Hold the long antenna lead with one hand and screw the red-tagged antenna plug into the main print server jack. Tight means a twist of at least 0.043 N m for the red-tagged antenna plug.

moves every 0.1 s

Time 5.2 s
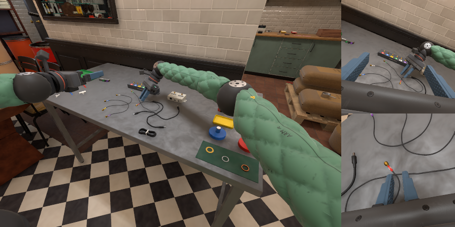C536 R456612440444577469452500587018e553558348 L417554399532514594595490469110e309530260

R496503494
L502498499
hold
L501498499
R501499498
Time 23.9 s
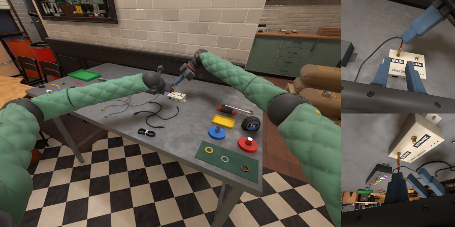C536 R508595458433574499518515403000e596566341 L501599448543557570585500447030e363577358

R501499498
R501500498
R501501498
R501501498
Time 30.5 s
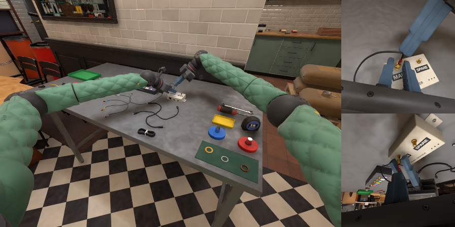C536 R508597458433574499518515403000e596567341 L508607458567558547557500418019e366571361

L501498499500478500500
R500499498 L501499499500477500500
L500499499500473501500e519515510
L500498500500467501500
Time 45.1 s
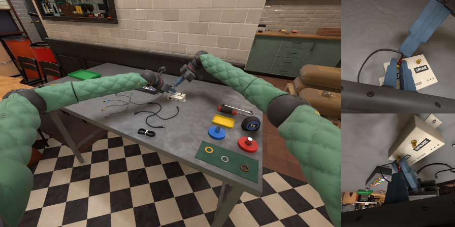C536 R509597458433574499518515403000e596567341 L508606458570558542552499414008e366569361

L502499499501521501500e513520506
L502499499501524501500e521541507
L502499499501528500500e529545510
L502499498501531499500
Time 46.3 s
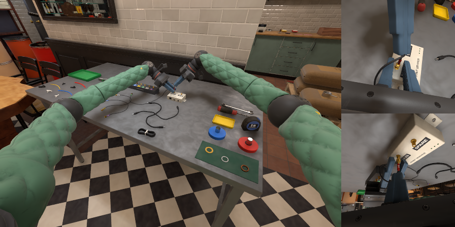C536 R508597457433574499518515403000e596567341 L508606457576557469462500407019e391585371

R501499499 L501498500500486500500
L500498500500475500500
R499498498 L498498500501465501500
L500498500501460501500e463485483
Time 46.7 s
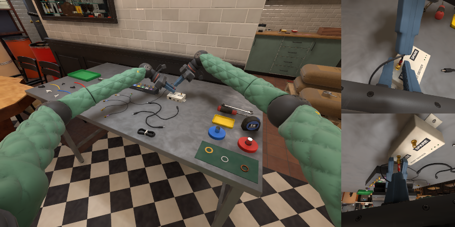C536 R508597457433574499518515403000e596567341 L508607457581558496495500400019e378585365

L500497500501465500500
R502499498 L500497500501472499500
L501498500500475499500
L501498499500477500500e497481501
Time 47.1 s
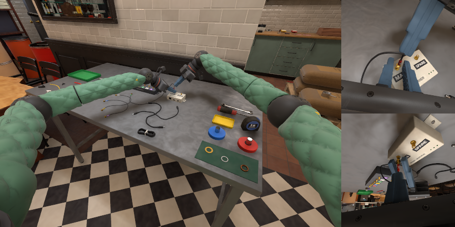C536 R509597457433574499518515403000e596568341 L508607458575558533540500408019e367576361

L500497499500477500500e500479503
L500498498500478500500
L500499498500478500500
R500498499 L500499499500476500500
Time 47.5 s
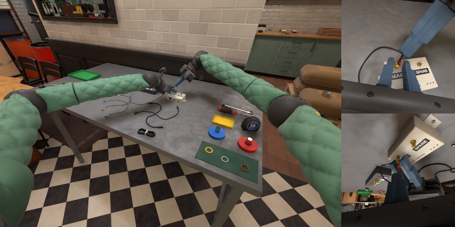C536 R509597457433574499518515403000e596568341 L508607458560558556568500427019e367570362

L500498500500471500500
L500499500500466501500e530518516
L500497500501461501500
R501499498 L500497500501457500500e550513525
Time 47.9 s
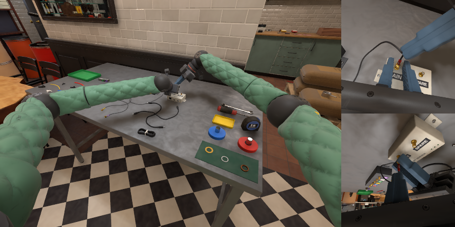C536 R508597457433574499518515403000e596567341 L508606458527558577594500467019e377577367

L500498498501461500500
L500498498500471501500
L499498498500483501500
R499498498 L499498498500493500482
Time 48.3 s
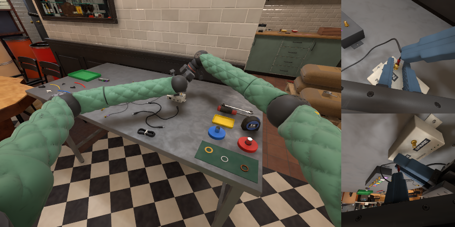C536 R508597457433574499518515403000e595567341 L507606458493557582600500509019e391579373

hold
hold
hold
L502498499
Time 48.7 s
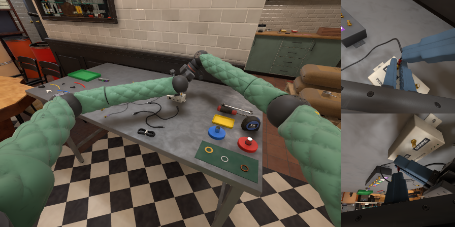C536 R508597457433574499518515403000e596567341 L507606458491557582599500511008e392579373

R501499498 L502498499500507501500
L502499499500517500500
L502499499500527500500
R500499499 L502499499500534501500e464494483
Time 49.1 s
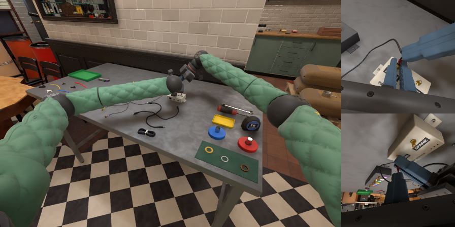C536 R508597457433574499518515403000e596568341 L507606458510557581599499488008e384579370

L502499499500538501500
R501499499 L502500498500539501500
L502499498500535501500e478484489
L502499498501527501500
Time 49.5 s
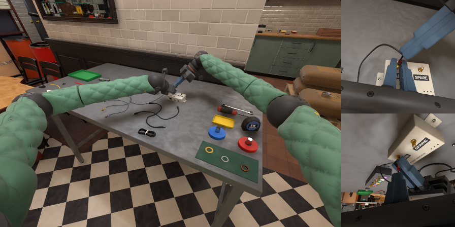C536 R509597458433574499518515403000e596568342 L508606458552558563577499437008e369572363

R502498499 L502499498501524501500
L502499498501523501500
L502499498501522501500
L502499499501521500500
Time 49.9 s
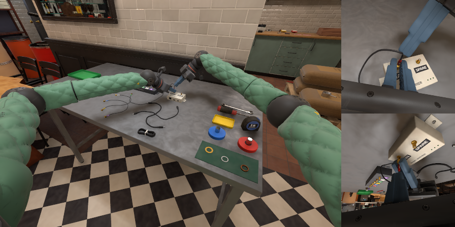C536 R509597458433574499518515403000e596568341 L508606458570558541551500414008e366568362

L502499499501521500500e513527505
L502499499501523500500
L502499498501527500500
L502499498501531500500
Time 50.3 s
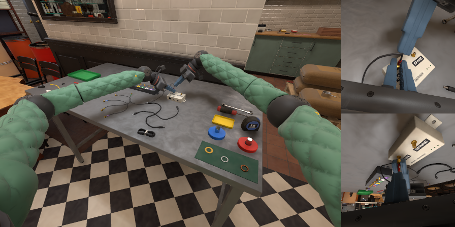C536 R508597457433574499518515403000e596568341 L508606457581558512516499401008e371577363

L502499498501534500500
L502499498501535499500
L502499498501527498500
L502499499502517499511
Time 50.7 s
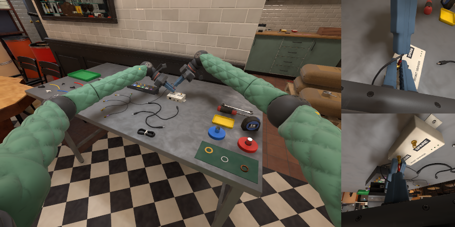C536 R508597457433574499518515403000e595567340 L508606456578557473469499405008e387581370

L501499499502507500500
R500498498
R500499498 L500498499
L500498499500496500500
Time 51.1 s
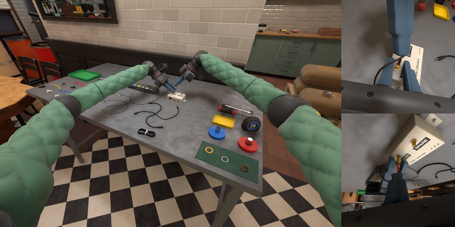C536 R508597457433574499518515403000e596568341 L508606456576558469462500407019e390581372

L501498500500485500500
L501498500500474500500
R500498498 L500498500500466500500
L500498500501462500500
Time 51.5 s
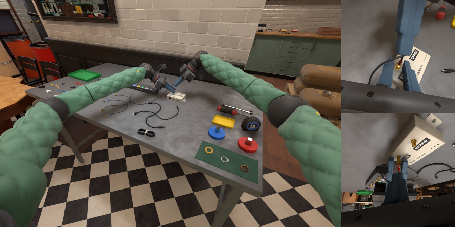C536 R508597457433574499518515403000e596568341 L508607457581558496496499400019e377581366

L500497500501467500500
R502499499e486497504 L501497500501473499500
R502499499e486499504 L501498500500476499500
Re486500504 L501498498500478500500
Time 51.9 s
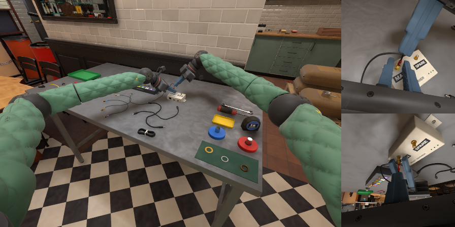C536 R509597457433574499518515403000e596566341 L509606458575557532539500408019e367573362

L500498499500478500500e500492501
L500498499500477500500
L500499499500477500500
L501497499500477500500
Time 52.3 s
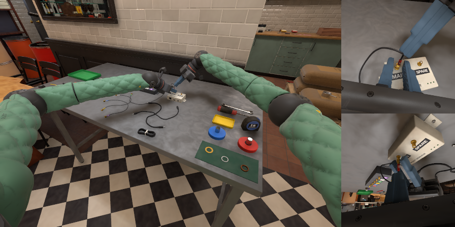C536 R509597457433574499518515403000e596566341 L508606458561558554567500425019e367570362

R500498498 L501498499500472501500
L500499500500466501500
L500498500501462500500
R501499499 L499498500501458500500e547516523
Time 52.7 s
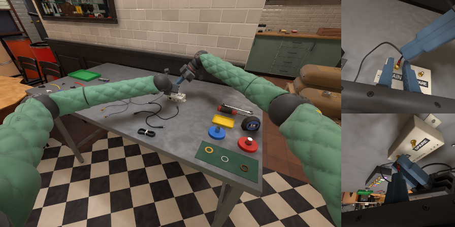C536 R508597457433574499518515403000e596566341 L508606458529558576593500464019e376577366

L499498498501460500500
L500498498500470501500
L500499498500481501500
R499498498 L499498498500491501500
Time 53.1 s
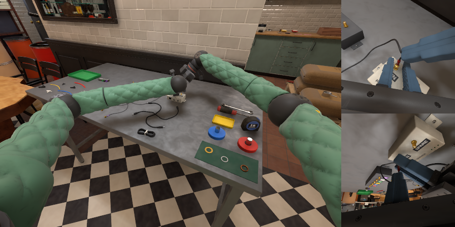C536 R508597457433574499518515403000e596566341 L507606458494557582600500508019e391580373

L499499498
hold
hold
hold
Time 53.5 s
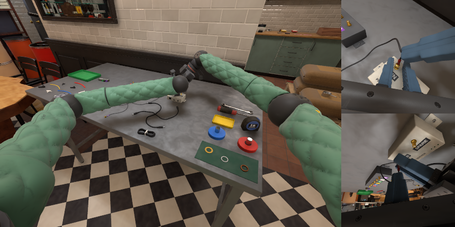C536 R508597457433574499518515403000e596566341 L507606458491557582599500510019e392580373

R501498498 L501498499
R499498498
R499498499
hold
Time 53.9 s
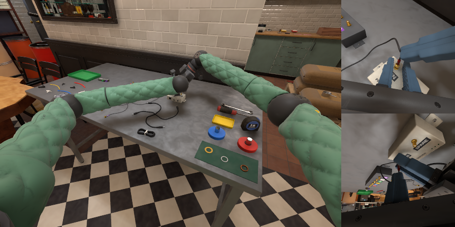C536 R508597458433574499518515403000e595566341 L507606458491557582599500510019e392580373

hold
hold
hold
L501498499500500500482
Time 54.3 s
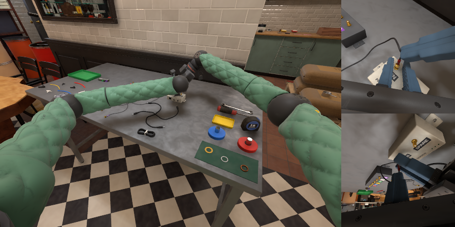C536 R508597458433574499518515403000e595566341 L507606458491557582599500510019e392580373

hold
hold
R500498498
L502499498500505500500
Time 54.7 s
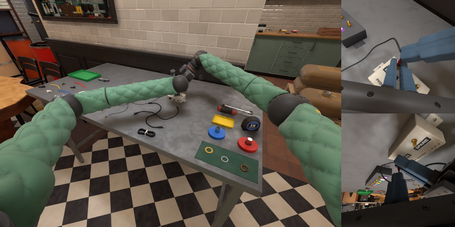C536 R508597457433574499518515403000e595566341 L507606458492557582600500510008e392580373

L502499499500515500500
L502499499500525500500e472497488
L501499499500533500500
L503500499500538501500
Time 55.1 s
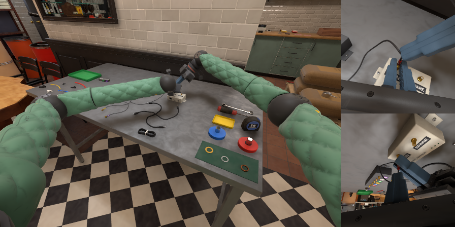C536 R508597458433574499518515403000e596566342 L508606459526557578595499469008e380578368

L503500498500538502500e470488485
R501499499 L502500498500535501500
L502500498501529501500
L502500498501524501500
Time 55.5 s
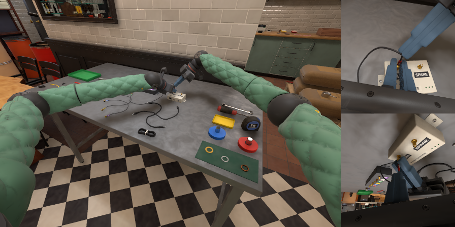C536 R509597458433574499518515403000e596566341 L508606458560558556569499427008e368572362

L502500498501523501500e501489502
R501498498 L502500498501522501500
R501498498 L502500498501521501500
L502499499501521500500e513527505
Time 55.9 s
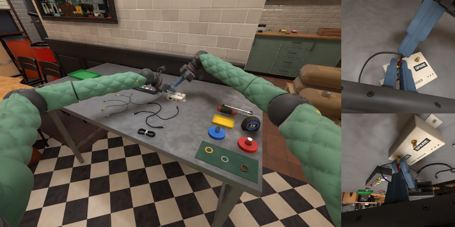C536 R508597458433574499518515403000e596566341 L508606458575558533541499409008e366569362

L502499499501524500500e520544506
L502499498501528500500e530544511
L502499498501532499500
L502499498501535499500
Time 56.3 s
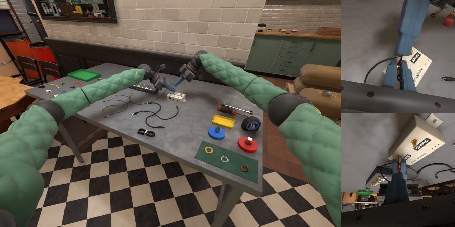C536 R508597457433574499518515403000e596566341 L508606457582558497497499400008e375583364

L500499498502534499500
R500498498 L500499499502526500500
R501498498 L501499499501516500511
L500499499501507500500
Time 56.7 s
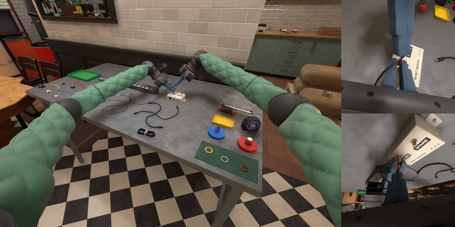C536 R508597457433574499518515403000e596566341 L508606456576557469463499407013e390585371

R500498498
L501499499501500500500
R501498499 L502499499501497500500
L502499500500485500500
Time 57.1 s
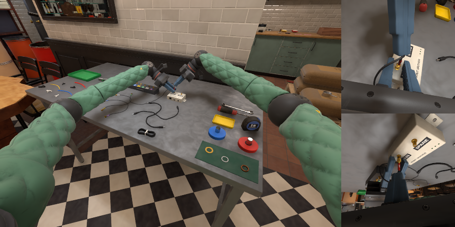C536 R508597457433574499518515403000e596566341 L509606457577558473467500406019e390585371

R500498498 L500498500500473500500
L499498500501464501500
L500497500501461500500e465485484
L500496500501465499500
